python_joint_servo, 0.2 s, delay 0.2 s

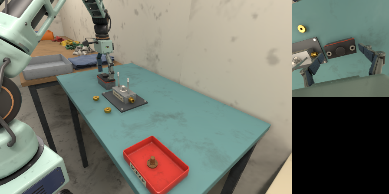R joints -9 43 25 77 -18 64 56, 564 243 917, -1 0 -100, 34 94 0, 128. Torso joints 307. Base. Camera -9 -376 1220, 75 46 -47, 54 -84 3
arm.servo_j([-0.162, 0.757, 0.428, 1.341, -0.319, 1.116, 0.973])
arm.gripper.move(0.128)
torso.move(0.307)
base.move(0.000, 0.000, 0.000)

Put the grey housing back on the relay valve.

arm.servo_j([-0.172, 0.800, 0.408, 1.374, -0.332, 1.039, 0.984])
